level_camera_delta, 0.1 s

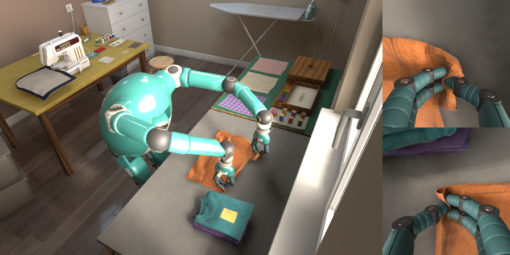R 102 1039 853, -2 100 1, -86 -2 51, 0, tips 0 -5 141, 12 8 144, -12 7 144. L 308 1031 1054, 0 100 1, 63 1 -77, 0, tips 0 6 142, 12 -7 145, -12 -7 145. Base. Camera 1066, -3 62 78, 100 5 0

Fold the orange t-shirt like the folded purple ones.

R498491501494500489501t500512494i500488495m500489495 L497486504489492490500t500487493i500513494m500513494 B500500500
